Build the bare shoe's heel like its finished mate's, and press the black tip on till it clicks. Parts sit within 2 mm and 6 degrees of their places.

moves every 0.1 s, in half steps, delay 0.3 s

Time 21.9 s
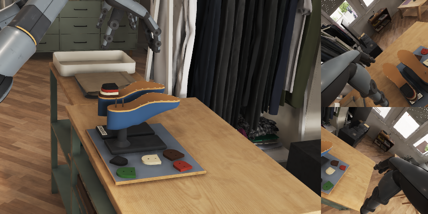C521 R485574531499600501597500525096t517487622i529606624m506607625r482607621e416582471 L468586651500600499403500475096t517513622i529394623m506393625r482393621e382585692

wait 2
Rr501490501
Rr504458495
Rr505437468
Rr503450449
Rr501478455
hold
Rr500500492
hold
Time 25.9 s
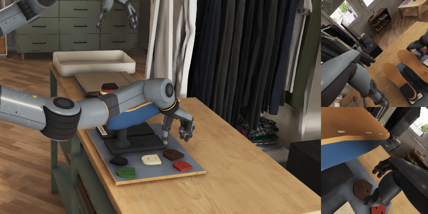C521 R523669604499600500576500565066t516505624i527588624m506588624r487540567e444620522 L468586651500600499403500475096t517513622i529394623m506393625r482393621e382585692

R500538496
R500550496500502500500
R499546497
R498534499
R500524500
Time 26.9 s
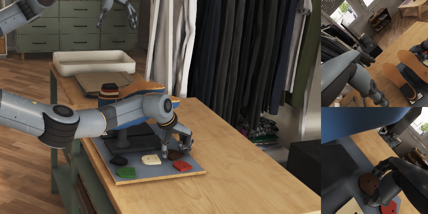C521 R523681603499600500577500564066t516505624i527588624m506588624r487540567e443626523 L468586651500600499403500475096t517513622i529394623m506393625r482393621e382585692

Rt500505500i499494500m500495500
Rm500495500
R500504500t500505500i500495500m500495500
Rt500505500i500495500m500495500
Ri500495500m500495500
Rt500499500i500501500m500495500
Rt501502500i500499500m500499500
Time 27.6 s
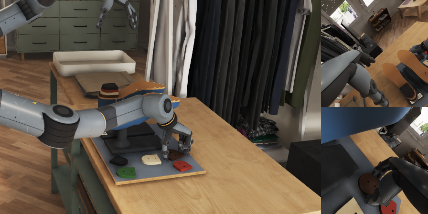C521 R523681603500600501577500564058t516509624i527582624m506584624r487540567e443626523 L468586651500600499403500475096t517513622i529394623m506393625r482393621e382585692

Rt501506500i500497500m500499500r500500499
Rt501508500i500496500m500498500r500500497
Rt500508500
Ri500496500m500497500r500500497
Rr500500497
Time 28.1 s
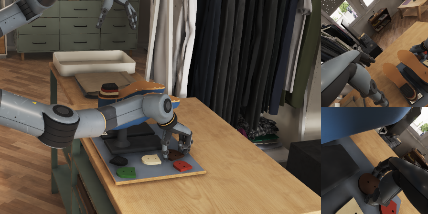C521 R523681603500600501577500564055t517510624i527581625m506582624r487540566e443626523 L468586651500600499403500475096t517513622i529394623m506393625r482393621e382585692

Rr500500497
hold
Rr500501497
R501500498
R499494497
R499476497
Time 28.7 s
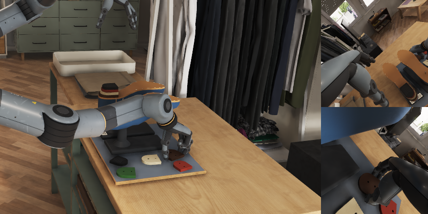C521 R523681603499600501577500564054t516510624i527581625m506582625r487540561e443626523 L468586651500600499403500475096t517513622i529394623m506393625r482393621e382585692

R502450496500498500500
R504430491500488500500
R504418486500476500500e510456487
R505414485500468500500
R503414488500462500500
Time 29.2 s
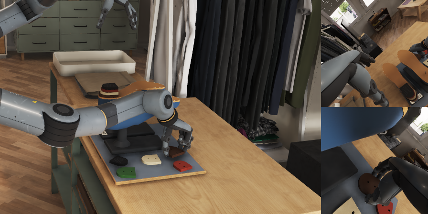C521 R524676602499600500576500564054t516510624i527581625m506581625r487541558e443624521 L468586651500600499403500475096t517513622i529394623m506393625r482393621e382585692

R499418493499460502500
R495420498499460502500
R488422501500458500500
R481426505500456500500
R469432510498456499500
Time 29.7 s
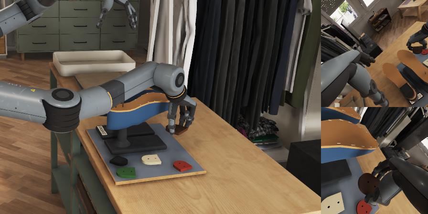C521 R525653599499600500554500584054t516510624i527581625m506581625r487541558e445613521 L468586651500600499403500475096t517513622i529394623m506393625r482393621e382585692

R457440518498456499500
R446452522499458502500
R439468525499458502500
R431480528499458502500e498492504
R426490529499460502500e502498501
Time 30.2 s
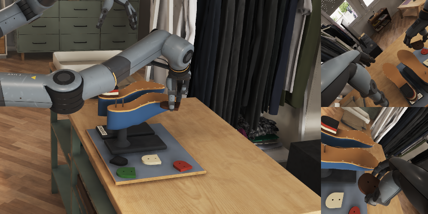C521 R518634602500600500516500599054t516510624i527581625m506581625r487541558e446603527 L468586651500600499403500475096t517513622i529394623m506393625r482393621e382585692

R428500529500464500500e503510499
R431512528500468500500e502514496
R442518523499474502500
R457516518499482502500
R473512512499490502500
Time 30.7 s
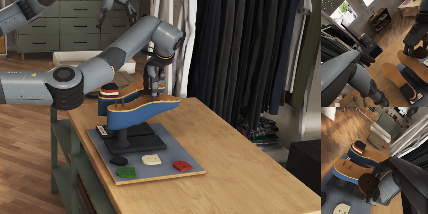C521 R499629609500600500478500598054t516510624i527581625m506581625r487541558e446603528 L468586651500600499403500475096t517513622i529394623m506393625r482393621e382585692

R488506503500496500500
hold
hold
R496500500
R471500502500504500500
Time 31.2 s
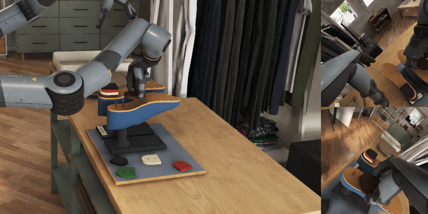C521 R489632614500600499464501593054t516510624i527581625m506581625r487541558e446605528 L468586651500600499403500475096t517513622i529394623m506393625r482393621e382585692

R445502500500506500500
R440506498
R451508496500502500500
R474506499
hold
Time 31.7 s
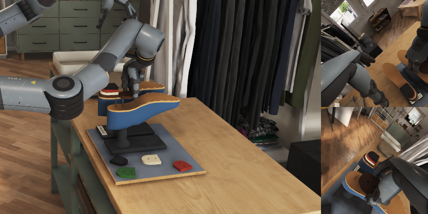C521 R483633614500600499466501594054t516510624i527581625m506581625r487541558e446608523 L468586651500600499403500475096t517513622i529394623m506393625r482393621e382585692

R499502502501500503500
hold
hold
R500500500
R501502503
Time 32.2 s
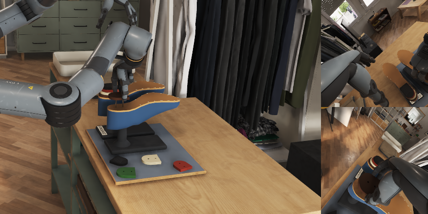C521 R477634614499600499467500594054t516510624i527581625m506581625r487541558e446610519 L468586651500600499403500475096t517513622i529394623m506393625r482393621e382585692

R501506503
R500510500
R498512499
R498512499
R500510500
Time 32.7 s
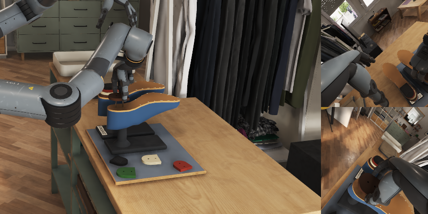C521 R477635614499600500467500594054t516510624i527581625m506581625r487541558e446610519 L468586651500600499403500475096t517513622i529394623m506393625r482393621e382585692

R500510500
R500512500
R500512500
R500510500
R500510500
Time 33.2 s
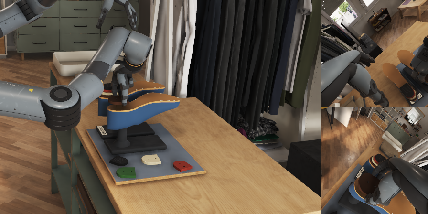C521 R477638614499600500467500594054t516510624i527581625m506581625r487541558e445612519 L468586651500600499403500475096t517513622i529394623m506393625r482393621e382585692

R500510500
R500510500
R500510500
R500510500
R498506499
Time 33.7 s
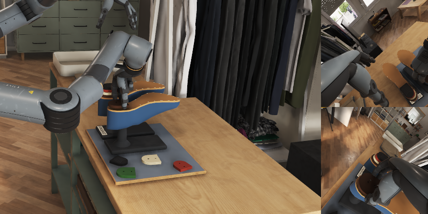C521 R477641614499600500467500594054t516510624i527581625m506581625r487541558e445613518 L468586651500600499403500475096t517513622i529394623m506393625r482393621e382585692

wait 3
R500500500t501504500i500498500m500498500
Rt500501500i500499500m500499500
Rt500499500i500501500m500501500
R500496500t500498500i500502500m500502500
R501474498t500498500i500503500m500503500
R506450496t500497500i500503500m500503500e503472503
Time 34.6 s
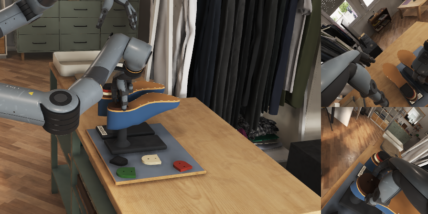C521 R477643614499600500467500594055t516510624i527581625m506581625r487541558e445614518 L468586651500600499403500475096t517513622i529394623m506393625r482393621e382585692

R523436482498502499500i500505500m500504500r500499503e504458502
R545436467r500499505
R567460453500502500500r500499506
R580488443t501500500r500500505
R580518441500502500500
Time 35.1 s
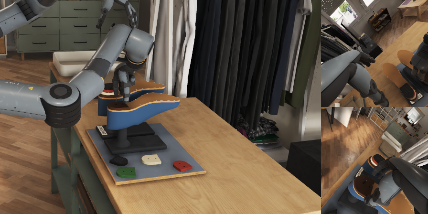C521 R479634612499600499467500594062t516506624i527585625m506585625r487541559e446609519 L468586651500600499403500475096t517513622i529394623m506393625r482393621e382585692

R576540446500504500500
R560566459r500500501
R541586472501502498500
R525598483501502498500
R516602489500504500500e495538496
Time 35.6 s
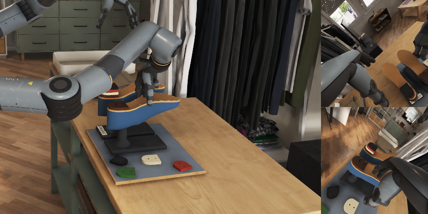C521 R499633598499600500469500595065t517506624i527588625m506587625r487540566e446606520 L468586651500600499403500475096t517513622i529394623m506393625r482393621e382585692

R506598496e495534498
R503590499
R500572500
R500552500
R500526500
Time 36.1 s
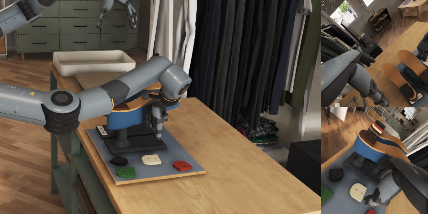C521 R505659593498600500472500596065t517506624i527588625m506587625r487540567e445616520 L468586651500600499403500475096t517513622i529394623m506393625r482393621e382585692

hold
hold
hold
R500500500500502500500
R502510501t500501500m500499500
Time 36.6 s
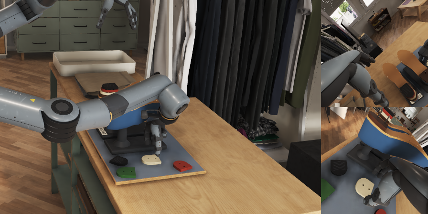C521 R506671593499600500472500596065t517506624i527588625m506587625r487540567e444621521 L468586651500600499403500475096t517513622i529394623m506393625r482393621e382585692

R503528503500504500500t500505500i500498500m500497500r500500498
R503540503t500501500i500500499m500499500r500500501
R501538503500502500500t500505500i500497500m500497500r500500499
R502530501t500499500i500499500m500501500r500500501
R500520500m500501500
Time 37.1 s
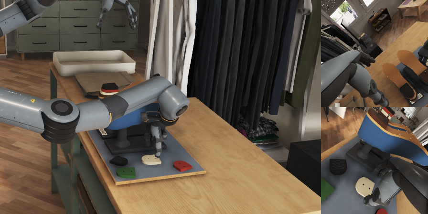C521 R506674593499600500474500596063t517507624i527587625m506586625r487540566e444622522 L468586651500600499403500475096t517513622i529394623m506393625r482393621e382585692

R498512499
R500504500
R500502500
hold
hold
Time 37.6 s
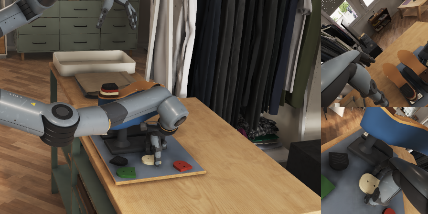C521 R506681593499600500474500597061t517508624i527585625m506586625r487540567e443625523 L468586651500600499403500475096t517513622i529394623m506393625r482393621e382585692

Rt500504500i500495500m500495500
hold
Rt500504500i500495500m500495500
Rt500504500i500495500m500495500
Rt500504500i500495500m500495500
Rt500499500i500501500m500495500
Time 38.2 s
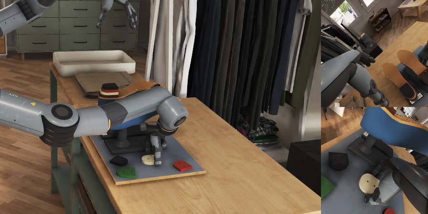C521 R506681594499600500474500597055t517510624i527582625m506583624r487540567e443625523 L468586651500600499403500475096t517513622i529394623m506393625r482393621e382585692

Rt500501500i500499500m500499500
Rt500506500i500498500m500499500r500500498
Rt500508500i500496500m500498500r500500497
Rt500508499r500500497
Ri500495499m500496499r500500497
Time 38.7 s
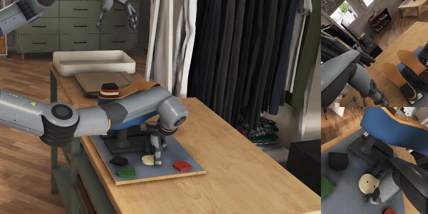C521 R506681594499600500474500597051t517511624i526579625m506579625r487540567e443625523 L468586651500600499403500475096t517513622i529394623m506393625r482393621e382585692

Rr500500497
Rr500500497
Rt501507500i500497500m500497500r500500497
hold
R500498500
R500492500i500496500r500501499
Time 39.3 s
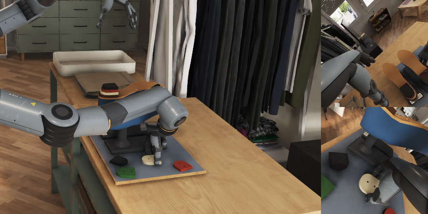C521 R506681593499600500474500597049t516513623i526578624m506579624r487540561e443625523 L468586651500600499403500475096t517513622i529394623m506393625r482393621e382585692

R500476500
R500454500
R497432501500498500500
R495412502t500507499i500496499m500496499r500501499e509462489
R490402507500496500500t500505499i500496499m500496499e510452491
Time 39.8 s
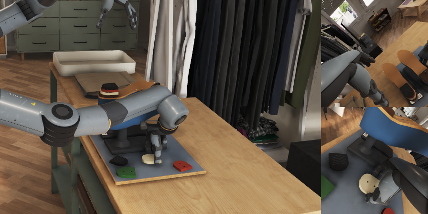C521 R506679593499600500475500597049t517513624i526578625m506579625r487541559e443624523 L468586651500600499403500475096t517513622i529394623m506393625r482393621e382585692

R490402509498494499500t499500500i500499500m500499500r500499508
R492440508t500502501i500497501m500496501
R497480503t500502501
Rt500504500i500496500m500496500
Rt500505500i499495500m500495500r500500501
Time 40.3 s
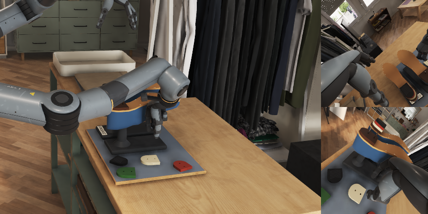C521 R505656595500600499472501596035t517521623i526572624m506573624r487541560e445614521 L468586651500600499403500475096t517513622i529394623m506393625r482393621e382585692

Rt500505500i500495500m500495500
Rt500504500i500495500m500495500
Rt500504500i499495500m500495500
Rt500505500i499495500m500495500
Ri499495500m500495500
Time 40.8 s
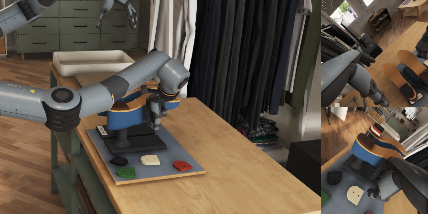C521 R505653595499600499471501596024t517526624i525566625m506567625r487540567e445613521 L468586651500600499403500475096t517513622i529394623m506393625r482393621e382585692

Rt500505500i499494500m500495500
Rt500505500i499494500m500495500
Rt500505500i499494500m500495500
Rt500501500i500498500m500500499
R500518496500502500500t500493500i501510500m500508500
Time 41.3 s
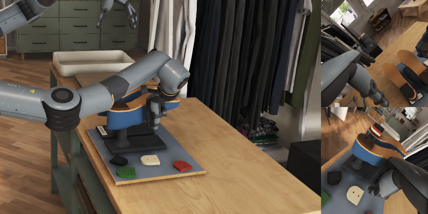C521 R505653595499600499471501596010t517533624i525559625m506559625r487540567e445613521 L468586651500600499403500475096t517513622i529394623m506393625r482393621e382585692

R502544490500504500500t500487500i502518500m500515500
R503560488500506500500t500483500i502518500m500518501
R503564488500508500500t500482500i502518500m500518500
R501556492500508500500t500483500i502516500m500516500
R501542494
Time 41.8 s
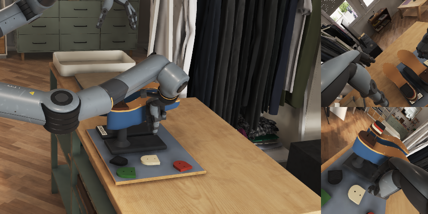C521 R505658594499600499473501596017t517530624i525563625m506564624r487540567e445616520 L468586651500600499403500475096t517513622i529394623m506393625r482393621e382585692

R499524497
hold
hold
R500500500
hold
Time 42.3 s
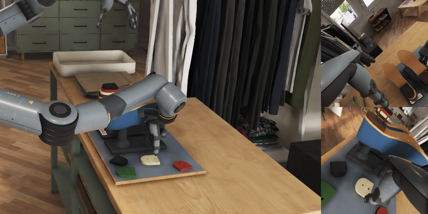C521 R505671592499600499477501597060t517508624i527585625m506585625r487540567e443622518 L468586651500600499403500475096t517513622i529394623m506393625r482393621e382585692

R502514501500502500500
R503532503
R503540503
R502536501
R500528500
R500518500
